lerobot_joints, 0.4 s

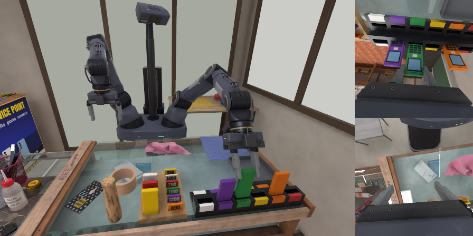R joints -51 10 -39 103 -14 74 17, 387 -182 1101, 0 0 -100, 0 100 0, 110. L joints 14 47 19 52 -39 50 9, 739 325 1065, 57 3 -82, -6 100 0, 45. Torso joints 530. Base. Camera 1100 83 1405, -91 8 -40, 8 100 2
{"right_j1.pos": -51.3, "right_j2.pos": 10.2, "right_j3.pos": -38.6, "right_j4.pos": 102.7, "right_j5.pos": -13.7, "right_j6.pos": 74.3, "right_j7.pos": 17.2, "right_grip.pos": 100, "left_j1.pos": 13.5, "left_j2.pos": 46.6, "left_j3.pos": 19.0, "left_j4.pos": 51.6, "left_j5.pos": -39.0, "left_j6.pos": 49.8, "left_j7.pos": 8.7, "left_grip.pos": 41, "t1.pos": 530.2, "forward.pos": 0.0, "left.pos": 0.0, "turn_left.pos": 0.0}

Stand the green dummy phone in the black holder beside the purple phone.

{"right_j1.pos": -51.3, "right_j2.pos": 10.3, "right_j3.pos": -38.6, "right_j4.pos": 102.7, "right_j5.pos": -13.7, "right_j6.pos": 74.2, "right_j7.pos": 17.2, "right_grip.pos": 100, "left_j1.pos": 13.7, "left_j2.pos": 46.8, "left_j3.pos": 18.6, "left_j4.pos": 52.5, "left_j5.pos": -39.1, "left_j6.pos": 48.6, "left_j7.pos": 9.1, "left_grip.pos": 37, "t1.pos": 530.2, "forward.pos": 0.0, "left.pos": 0.0, "turn_left.pos": 0.0}
